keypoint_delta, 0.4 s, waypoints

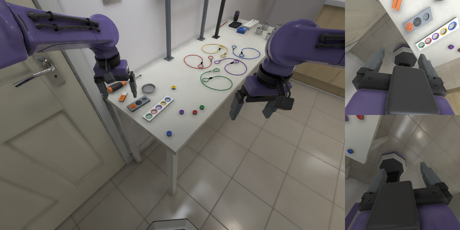R 233 355 305, 0 100 0, 100 0 7, 94. L -191 386 427, 0 100 0, 100 0 7, 94. Camera 525, 0 77 64, 100 0 0

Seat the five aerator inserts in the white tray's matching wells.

R488502500545500507455500501 L488500493
